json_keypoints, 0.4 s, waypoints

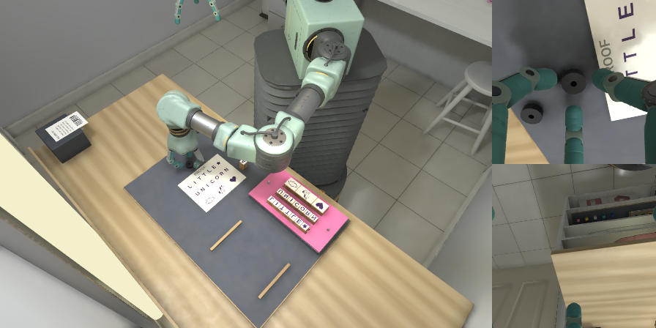R 423 -158 236, 0 0 -100, 0 100 0, 142, tips 0 -82 147, 71 41 147, -71 41 147. L 497 349 41, 0 0 -100, -79 61 0, 37, tips 0 27 147, 23 -13 147, -23 -13 147. Base. Camera 383 967 882, -6 -57 -82, -99 13 -1
{"right": {"points": [423.6, -158.2, 356.0, 423.3, -239.3, 236.0, 423.3, -77.2, 235.9], "thumb": [0.0, -81.8, 146.7], "index": [70.7, 40.8, 146.7], "middle": [-70.7, 40.8, 146.7]}, "left": {"points": [497.2, 349.7, 160.9, 474.3, 366.9, 40.9, 519.6, 331.8, 40.9], "thumb": [0.0, 27.2, 146.7], "index": [22.6, -13.3, 146.8], "middle": [-23.0, -13.3, 146.6]}, "base": [0.0, 0.0, 0.000]}

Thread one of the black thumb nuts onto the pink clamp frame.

{"right": {"points": [423.8, -158.3, 355.8, 423.6, -239.4, 235.8, 423.6, -77.3, 235.8]}, "left": {"points": [497.2, 349.7, 144.9, 479.2, 363.2, 24.9, 514.7, 335.4, 24.9], "thumb": [0.0, 20.2, 146.7], "index": [16.5, -9.6, 146.8], "middle": [-17.6, -9.6, 146.7]}, "base": [0.1, -0.2, -0.001]}
